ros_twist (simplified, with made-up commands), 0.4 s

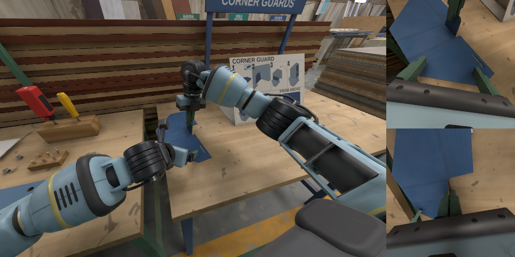R 653 -208 43, -6 12 -99, 1 -99 -12, 2. L 548 -128 18, 55 -55 -62, -71 -71 0, 104. Base. Head -24 39. Camera 234 -35 375, 71 -32 -62, -41 -91 0

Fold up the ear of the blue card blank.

right_twist: {linear: {x: -0.022, y: -0.002, z: 0.013}, angular: {x: 0.05, y: -0.51, z: 0.02}}
right_gripper: {position: 0.000}
left_twist: {linear: {x: 0.000, y: 0.000, z: 0.000}, angular: {x: 0.00, y: 0.00, z: 0.00}}
left_gripper: {position: 0.104}
cmd_vel: {linear: {x: 0.000, y: 0.000}, angular: {z: 0.000}}
head: {pan: 0.00, tilt: 0.00}
